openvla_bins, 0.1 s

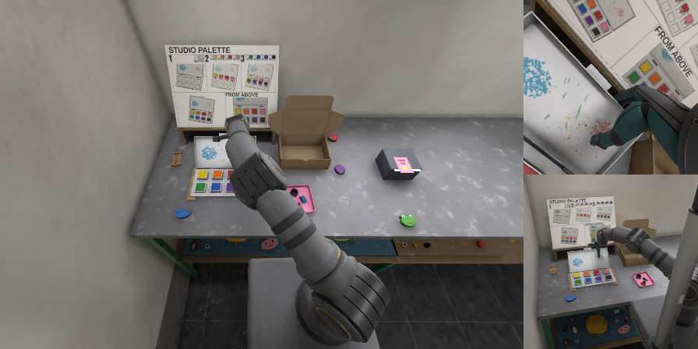R -89 -123 882, 0 59 81, -1 -81 59, 55, tips 13 6 105, 18 74 105, 4 73 105. Base. Head -1 54. Camera 731, 0 -59 -81

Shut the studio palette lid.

124 130 118 130 128 129 137 128 134 128 128 124 128 128 126 128 128 128 128 128 128
